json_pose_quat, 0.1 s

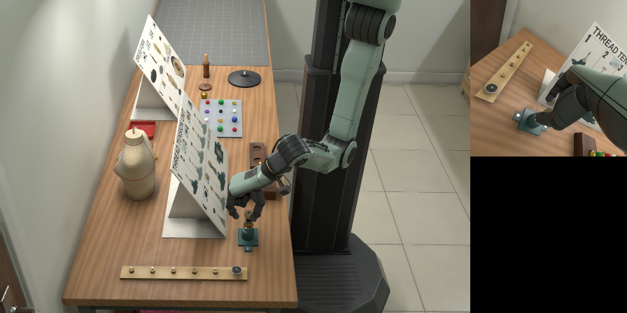R 375 -356 106, 0 0 -100, -17 -99 0, 17, tips 22 30 149, 20 79 150, 8 52 90, -14 48 80. Base. Camera 1485 -431 1163, -79 3 -61, 3 100 2
{"arm": {"position": [0.375, -0.356, 0.106], "rotation": [0.002, -0.996, 0.086, -0.001], "gripper": 0.017, "thumb": [0.022, 0.030, 0.149], "index": [0.020, 0.079, 0.150], "middle": [0.008, 0.052, 0.090], "ring": [-0.014, 0.048, 0.080]}, "base": [0.000, 0.000, 0.000]}

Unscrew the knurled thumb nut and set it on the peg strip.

{"arm": {"position": [0.353, -0.355, 0.107], "rotation": [0.000, -0.996, 0.087, 0.000], "gripper": 0.016, "thumb": [0.019, 0.032, 0.148], "index": [0.020, 0.080, 0.150], "ring": [-0.013, 0.048, 0.081]}}
